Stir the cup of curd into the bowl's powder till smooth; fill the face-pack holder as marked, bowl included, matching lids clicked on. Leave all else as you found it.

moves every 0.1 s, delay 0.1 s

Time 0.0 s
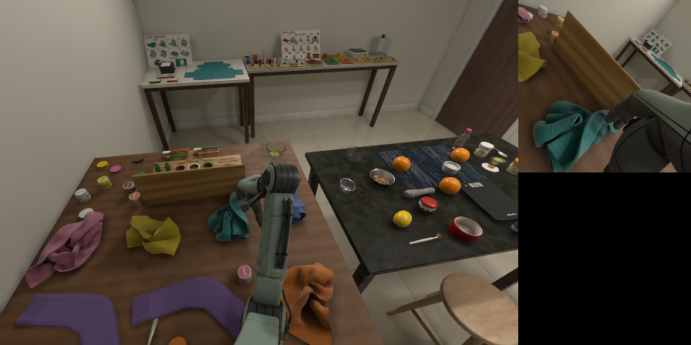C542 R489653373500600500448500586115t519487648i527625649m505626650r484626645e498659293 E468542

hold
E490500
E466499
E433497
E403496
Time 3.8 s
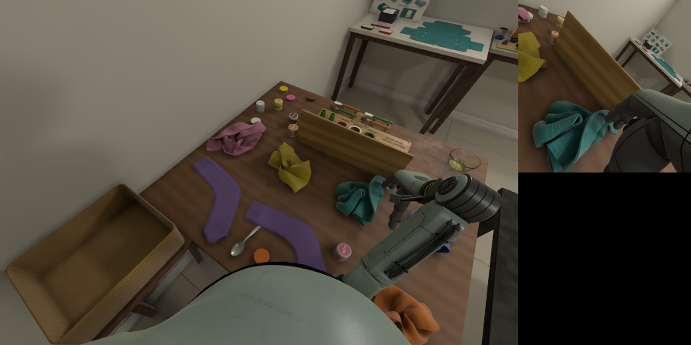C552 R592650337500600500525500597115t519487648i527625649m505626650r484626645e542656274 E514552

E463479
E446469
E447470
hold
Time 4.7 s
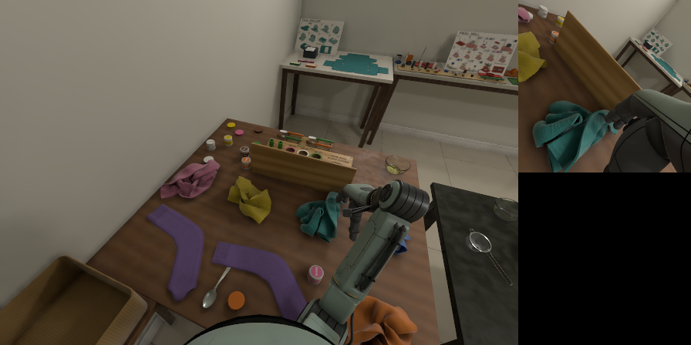C544 R564652356500600500501500600115t519487648i527625649m505626650r484626645e531658283 E500544

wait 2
Ri501500500r500494501
Ri502500500m501500500r500468498
Ri503500500m502500500r501430472
Rm503500500r503432442
Rr506462442
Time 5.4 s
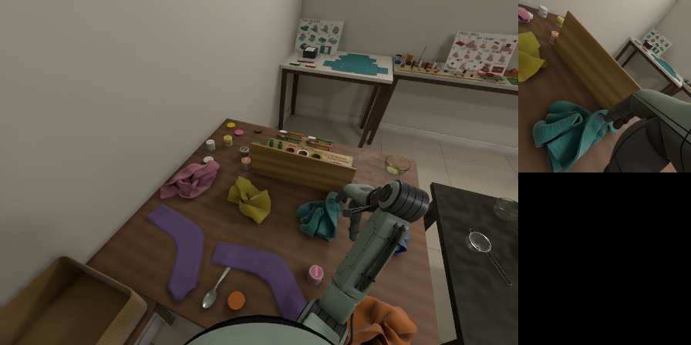C544 R564652356500600500501500600115t519487648i530625649m507626650r480569631e531658283 E500544

Rr503493466
Rr499499490
Rr500499494
R501498503
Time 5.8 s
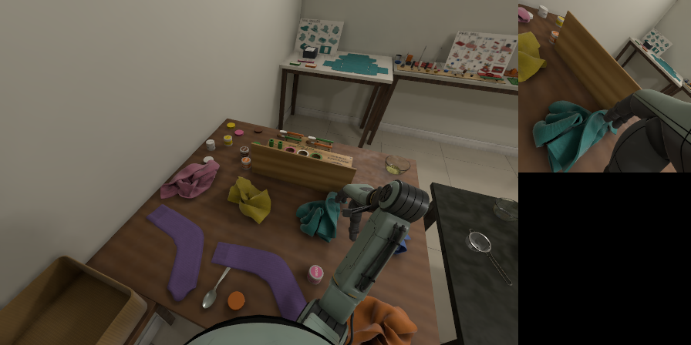C544 R564652356500600500501500600115t519487647i530625649m508626650r487549584e531658283 E500544

R502492509500502500500r500500497
R505486518500505500500
R507481528500507500500
R510478536500508500500
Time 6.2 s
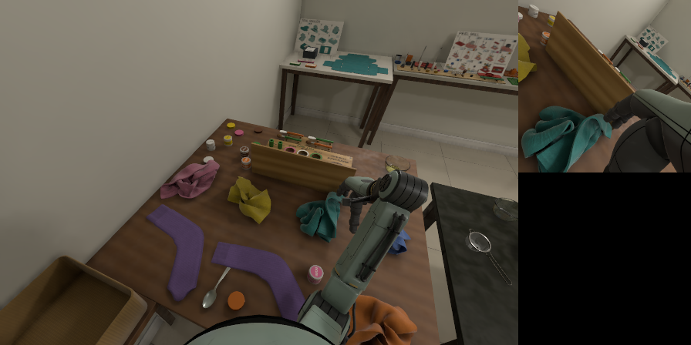C544 R566648362500600500506500600115t519487647i530625649m508626650r487548580e532656287 E500544

R511478541500509500500
R512480544501511499500
R512484546501511499500
R512488547501511499500
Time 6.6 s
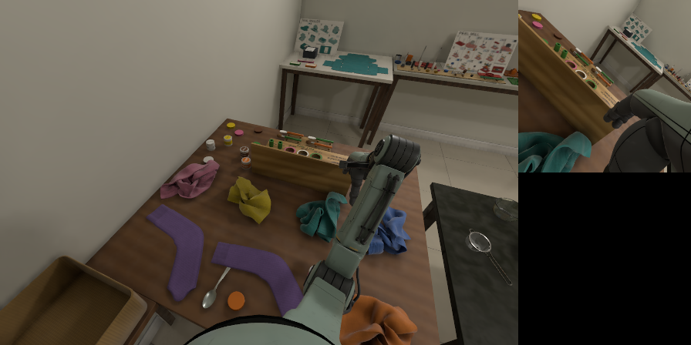C544 R571639381499600500521500598115t519487647i530625649m508626650r487548580e536645301 E500544

R513493548501511499500
R514495549501512499500
R513496549501512499500
R512495548501511499500
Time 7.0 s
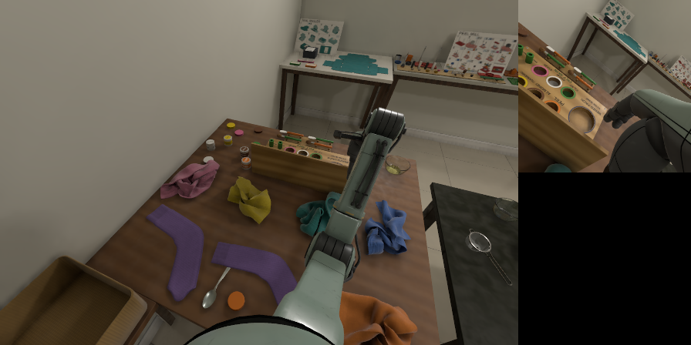C544 R577636402499600499538501593115t519487647i530625649m508626650r487548580e537633313 E500544

R512494545501511498500
R512493542502510498500
R511493538502509499500
R509493534502508499500
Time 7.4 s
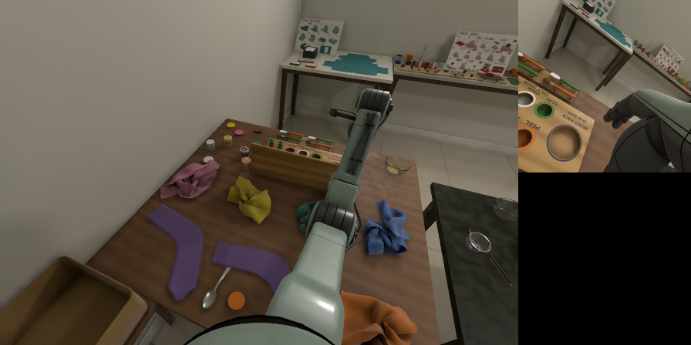C544 R583633421499600499552501586115t519487647i530625649m508626650r487548580e537617325 E500544

R508494528501507499500
R506495521501505499500
R503496514502503499500
hold
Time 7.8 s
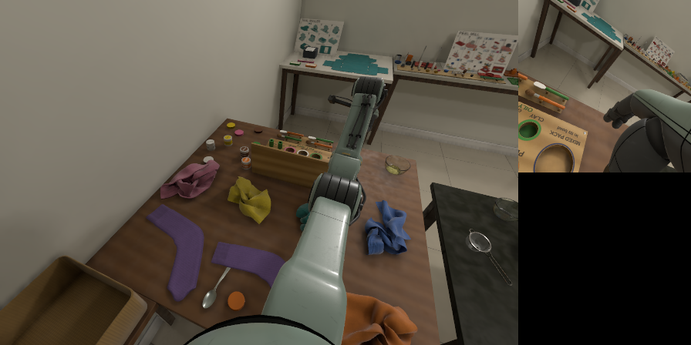C544 R586630433499600499559501581115t519487647i530625649m508626650r487548580e537601332 E500544

R501500501
hold
hold
B500500503
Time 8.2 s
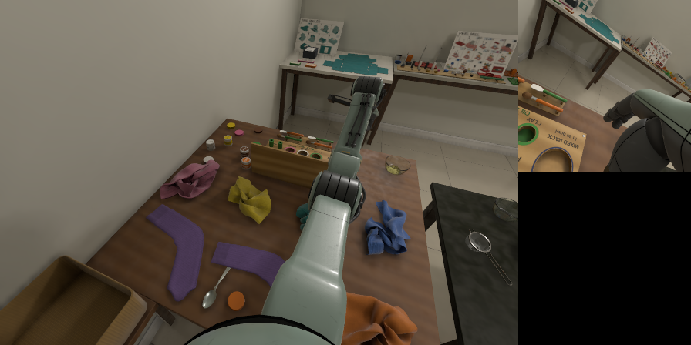C544 R586630434500600500560500580115t519487647i530625649m508626650r487548580e537600333 E500544

B499500513
B498500527
R497500501 B497500540
B497500548
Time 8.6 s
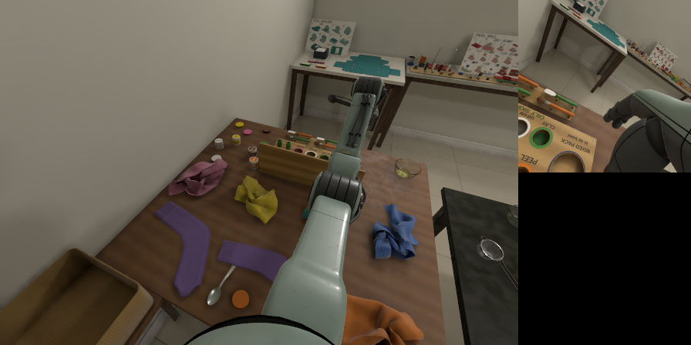C544 R586630434500600501560500580115t519487647i530625649m508626650r487548580e538601332 E500544

R498499500 B496500553
R499499500 B496500555
B496500552
B497500545
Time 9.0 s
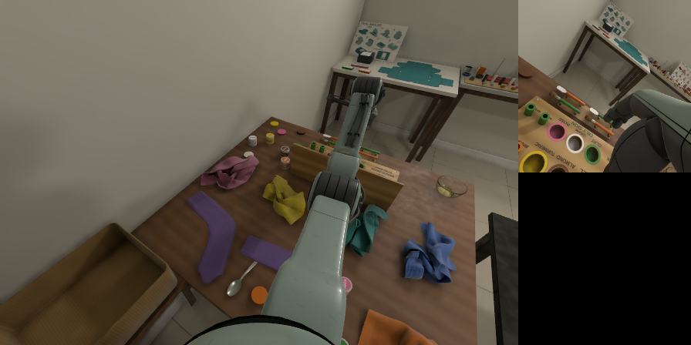C544 R585630434500600500560500580115t519487647i530625649m508626650r487548580e539601332 E500544

R501500499 B498500534
B498500522
R503501499 B499500509
R503500499
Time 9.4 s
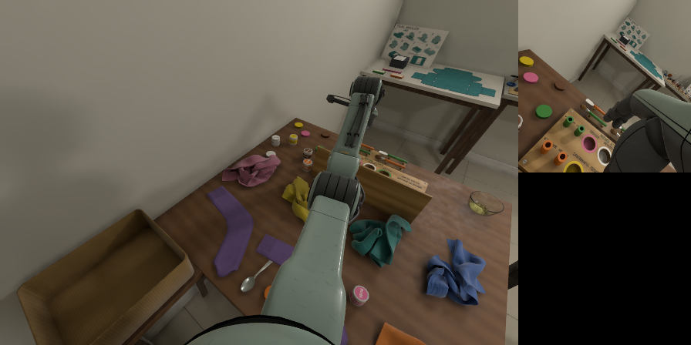C544 R585630434500600500560500580115t519487647i530625649m508626650r487548580e537601332 E500544

hold
hold
hold
hold
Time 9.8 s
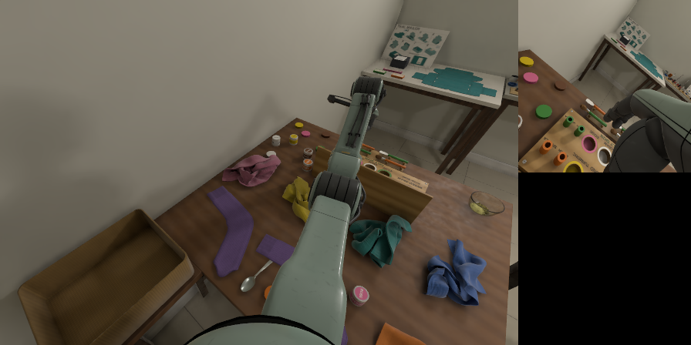C544 R586630433500600500560500580115t519487647i530625649m508626650r487548580e537601332 E500544

B503500499
B513500496
B527500491
B539499486
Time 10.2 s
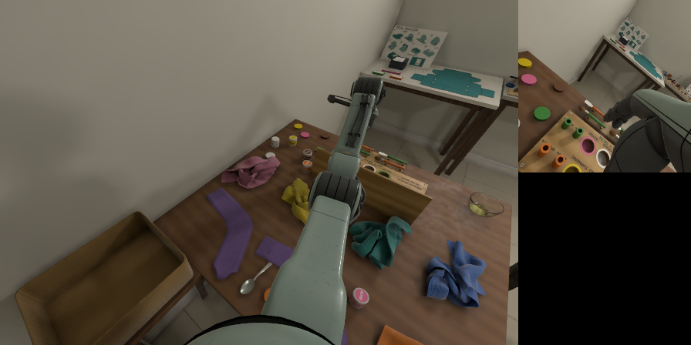C544 R586629434500600501560499580115t519487647i530625649m508626650r487548580e536601333 E500544

B547499482
B549499483
B547499485
B541499486
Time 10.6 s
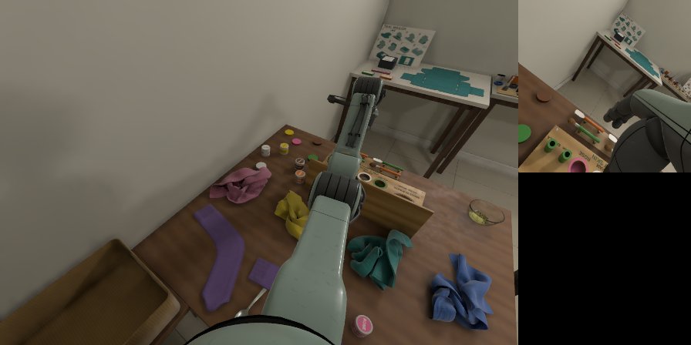C544 R586631433500600500560500580115t519487647i530625649m508626650r487548580e536601330 E500544

B531500490
B517500495
hold
hold
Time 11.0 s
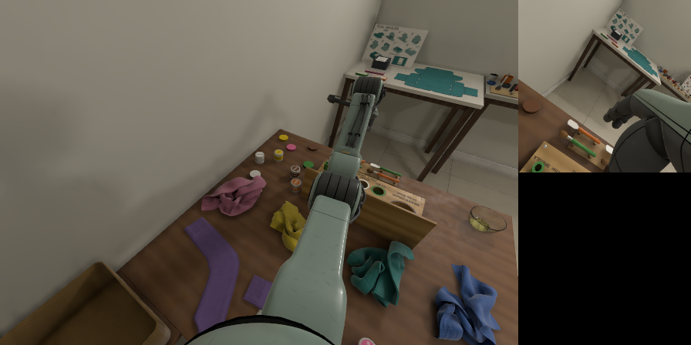C544 R586631433500600500560500580115t519487647i530625649m508626650r487548580e537600331 E500544

hold
hold
hold
hold
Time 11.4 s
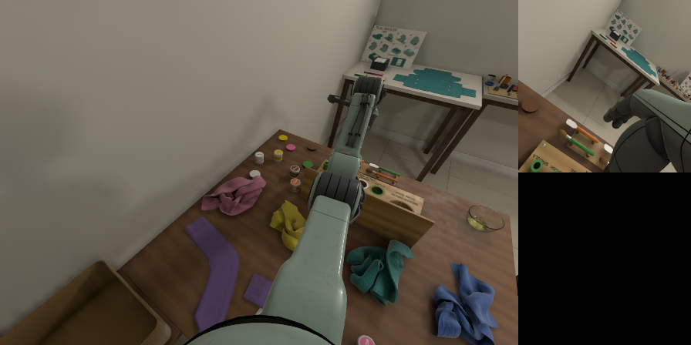C544 R586630433500600500560500580115t519487647i530625649m508626650r487548580e537601332 E500544

hold
hold
hold
hold
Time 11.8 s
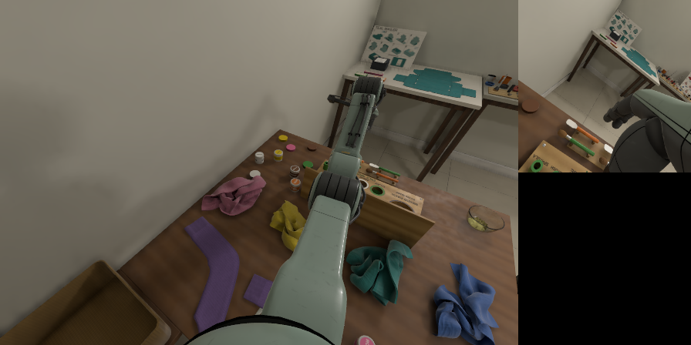C544 R586630434500600501560500580115t519487647i530625649m508626650r487548580e537601333 E500544

B501500498
B503500492
B505500483
B508500473
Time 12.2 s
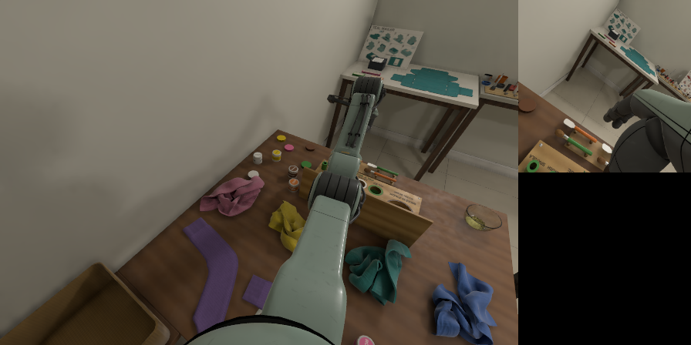C544 R586630434500600500560499580115t519487647i530625649m508626650r487548580e536601333 E500544

R502501500 B511500464
B514499456
R502500500 B516499450
B518499446
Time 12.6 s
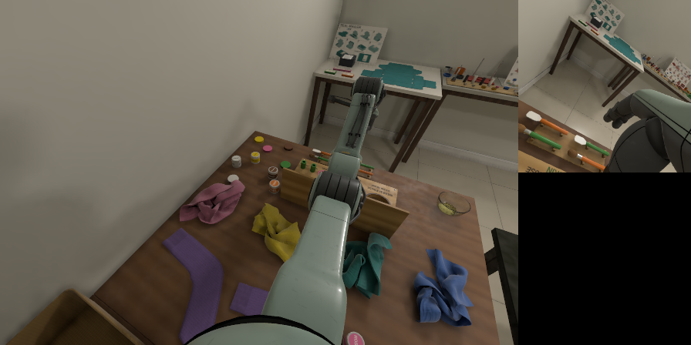C544 R586630433500600500560500580115t519487647i530625649m508626650r487548580e535601332 E500544

B519499442
R500500499 B520499439
B521499437
B521499437
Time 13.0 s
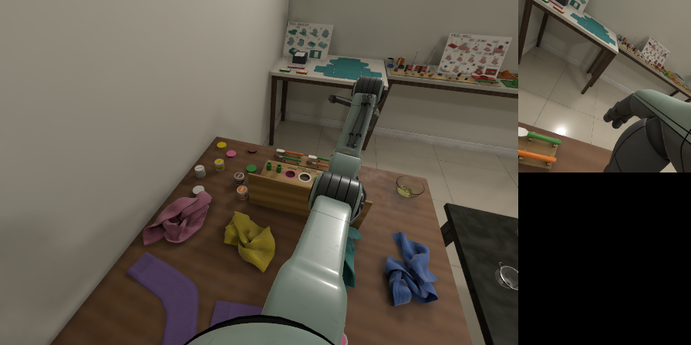C544 R587630433500600500560500580115t519487647i530625649m508626650r487548580e535601332 E500544

B520499438
B518499442
B517499446
B516499452
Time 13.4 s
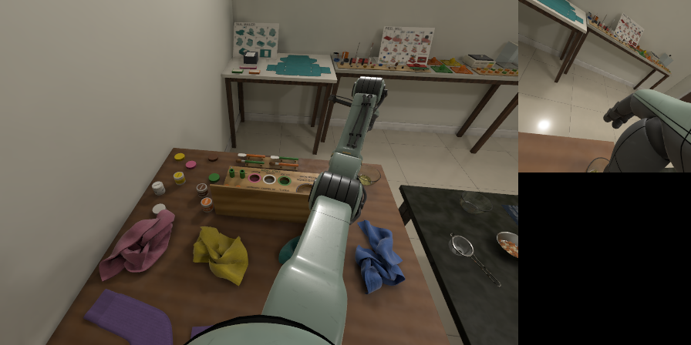C544 R586631433500600500560500580115t519487647i530625649m508626650r487548580e535601332 E500544

B514499458
R499500501 B511499467
B508499476
R498498500 B505500485
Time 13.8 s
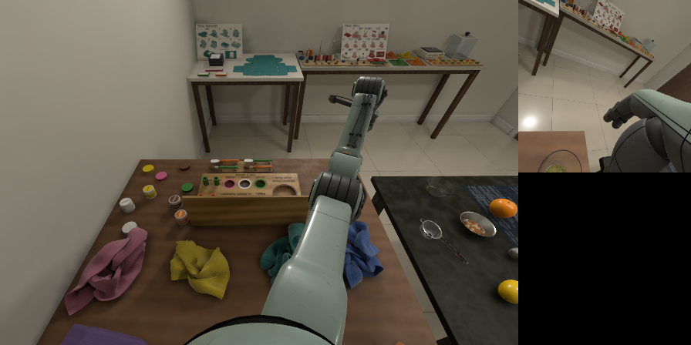C544 R586631433500600500560500580115t519487647i530625649m508626650r487548580e536600332 E500544

R497499500 B502500493
hold
hold
hold
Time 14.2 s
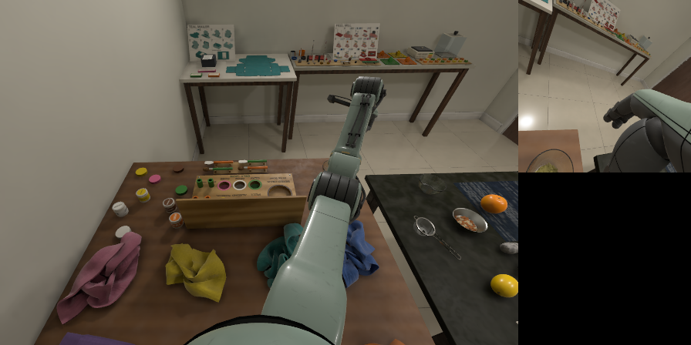C544 R586630434500600500560500580115t519487647i530625649m508626650r487548580e537601333 E500544

hold
R500502500
R500507500e500508500
R500516500e500516500
R500523500e500521500
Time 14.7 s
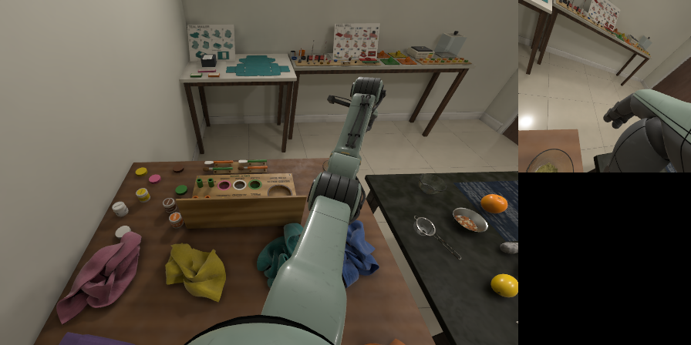C544 R586630434500600501560500580115t519487647i530625649m508626650r487548580e537601333 E500544

R500525500e500523499
R500523500e500522499
R500519500e500520500
R499515500e500518501
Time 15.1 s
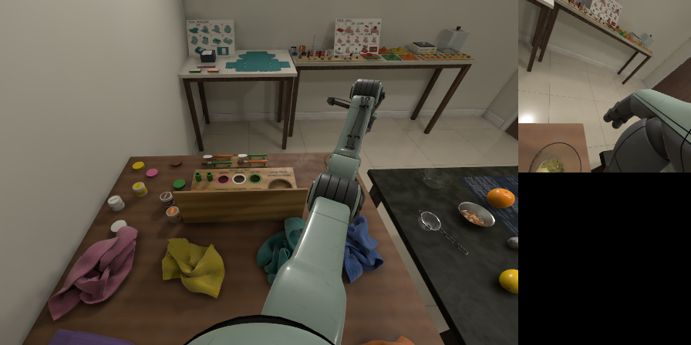C544 R586632434500600500560500580115t519487647i530625649m508626650r487548580e537602332 E500544

R500508500e500512501
hold
hold
hold
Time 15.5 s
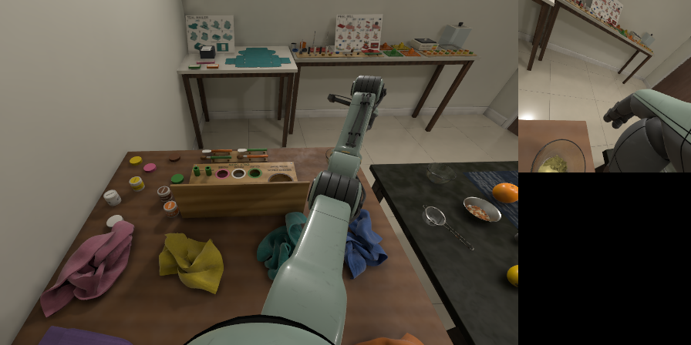C544 R586630434500600500560500580115t519487647i530625649m508626650r487548580e537600332 E500544

hold
R497510501
R494518501
R491526502500499500500
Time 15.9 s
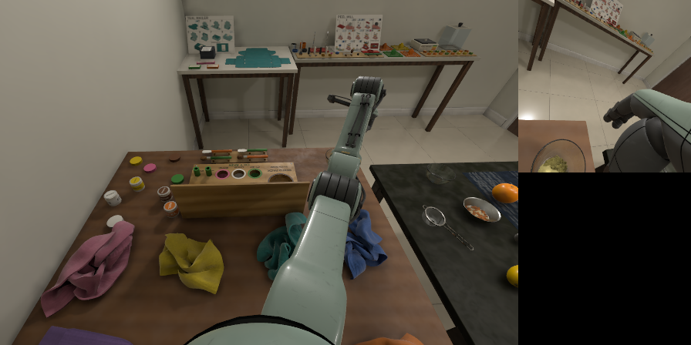C544 R585631434500600501560500580115t519487647i530625649m508626650r487548580e536601333 E500544

R490530503
R491526502
R494518501
R497508501
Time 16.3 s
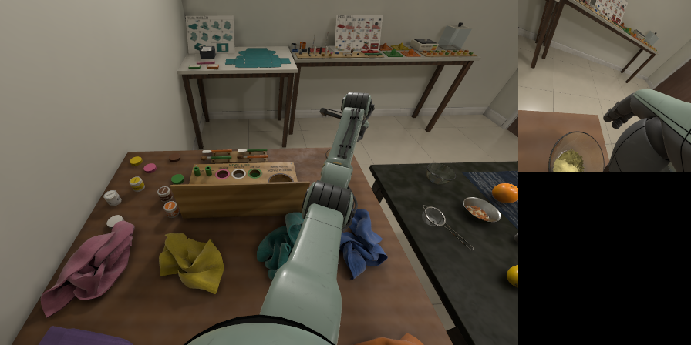C544 R582643435500600500559500581115t519487647i530625649m508626650r487548580e534608331 E500544

R499503500
hold
R500500500
R500501500
R499507501
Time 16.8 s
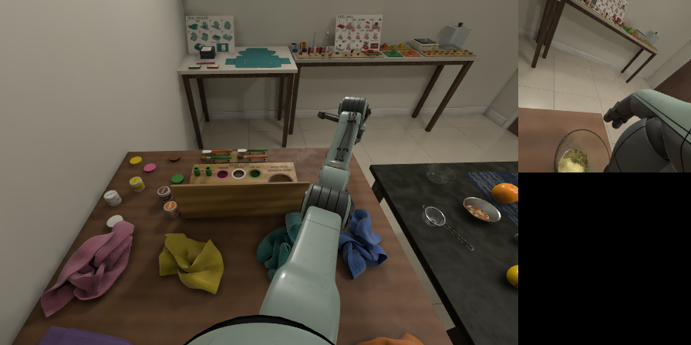C544 R581645435500600500559500581115t519487647i530625649m508626650r487548580e533609331 E500544

R499515502
R499521503
R499523503
R499520502
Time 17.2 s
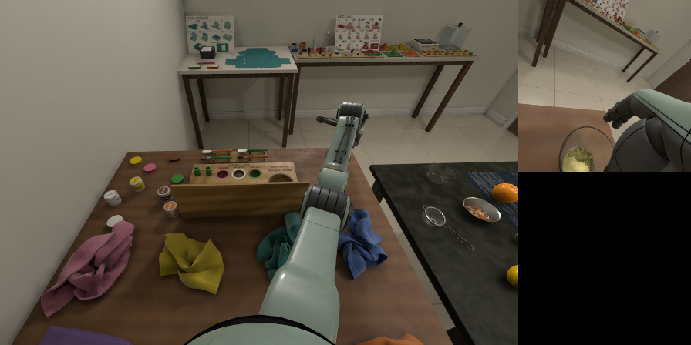C544 R580651436500600500559500581115t519487647i530625649m508626650r487548580e533610331 E500544

R500514500
R500507500
hold
R500500500
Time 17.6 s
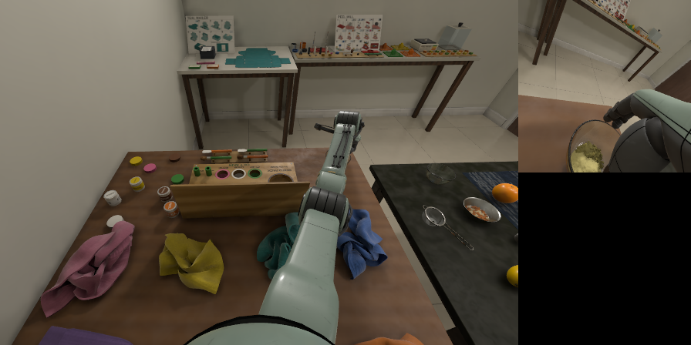C544 R580658436500600500559500581115t519487647i530625649m508626650r487548580e532611330 E500544

hold
Rt500502501i500496501m500498500
Rt500505501i500493501m500495500
Rt500505501
Rt500505501i500496500m500495500
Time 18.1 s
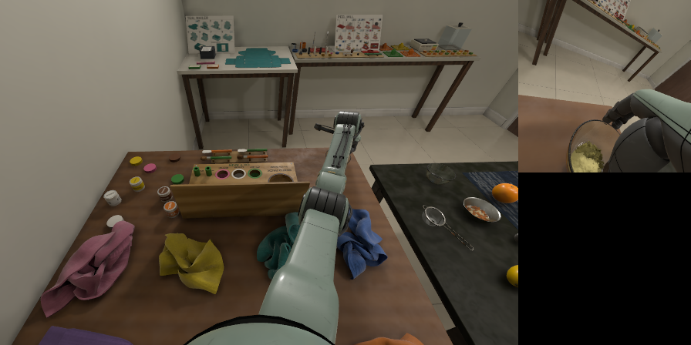C544 R580658436500600501559500581112t520489648i530619650m508622650r487548580e532611330 E500544

Rt500499500i500496500m500495500
Ri500496500m500495500
Ri500496500m500495500
Ri500502500m500495500
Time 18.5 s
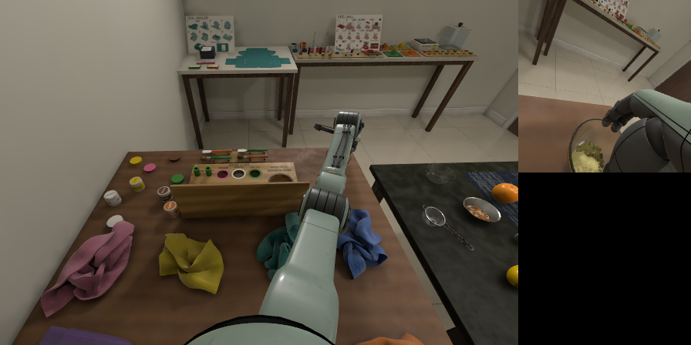C544 R580658436500600500559500581106t520490648i530614650m508616650r487548580e532611330 E500544

Rm500495500
Rm500495500
Rm500495500
Rt500505501m500499500
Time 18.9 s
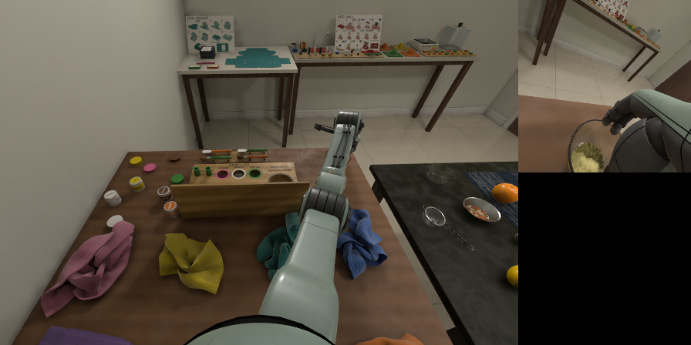C544 R580658436500600501559500581106t519489648i530617650m508611650r487548580e532611330 E500544

Rt500511503i500496501m500497500r500500498
Rt500516503i500493501m500495500r500500496
R500498500t500516503i500493501m500492500
R500491500t500514502m500491499r500500496
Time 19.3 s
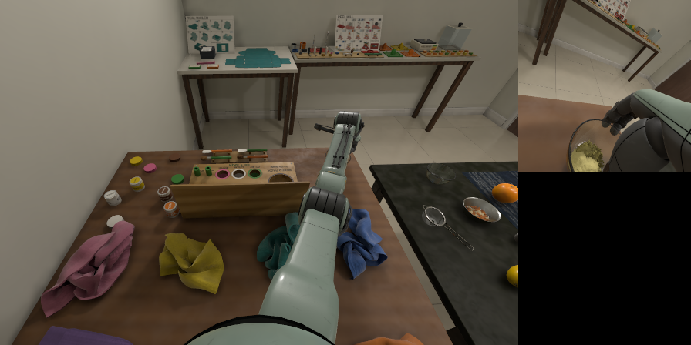C544 R580658436500600500559500581098t520495650i530613651m508611650r487548577e532611330 E500544

R500482500m500490499r500500497
R500473500t499512502i500495501r500500497
R500466500r500501497
R500459500
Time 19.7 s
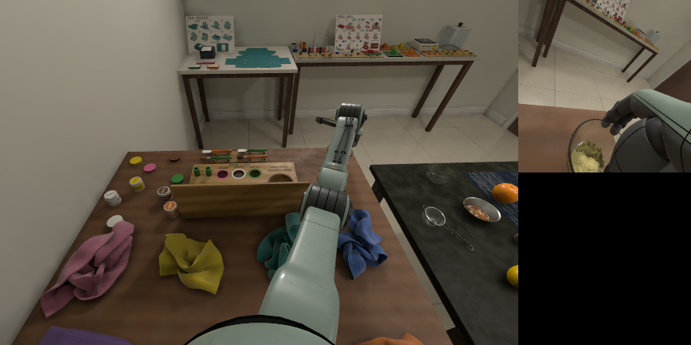C544 R580649436500600501559499581097t520495650i531613651m508610650r487548573e533609331 E500544

R500454500499499500500r500501497
R500450500
R500449499t500513502i499496500r500501497
R500449499
